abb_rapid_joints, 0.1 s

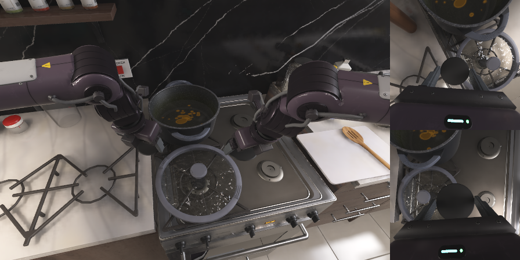R joints 113 51 -107 123 -67 -7 142, 486 -142 1057, 39 15 -91, 34 -94 -1, 94. L joints 113 44 -107 115 -72 2 141, 493 140 1057, 26 -10 -96, -34 -94 0, 71. Torso joints 775. Base. Head 0 46. Camera 137 0 1487, 70 0 -72, 0 -100 0
T_ROB_R: MoveAbsJ [113.1,50.5,-107.3,123.0,-67.3,-6.6,141.9], vmax, fine, tool0;
T_ROB_R: g_MoveTo 94.2;
T_ROB_L: MoveAbsJ [113.1,44.0,-106.7,114.6,-72.2,2.2,141.0], vmax, fine, tool0;
T_ROB_L: g_MoveTo 70.7;
Set_torso [774.5];
Set_base [0.0,0.0,0.0];
Set_head [0.0,45.7];

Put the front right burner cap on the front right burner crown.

T_ROB_R: MoveAbsJ [113.2,50.7,-107.2,123.1,-67.3,-6.6,141.9], vmax, fine, tool0;
T_ROB_R: g_MoveTo 80.3;
T_ROB_L: MoveAbsJ [113.2,44.0,-106.7,114.8,-72.3,2.1,141.2], vmax, fine, tool0;
T_ROB_L: g_MoveTo 56.6;
Set_base [-0.6,-2.3,0.1];
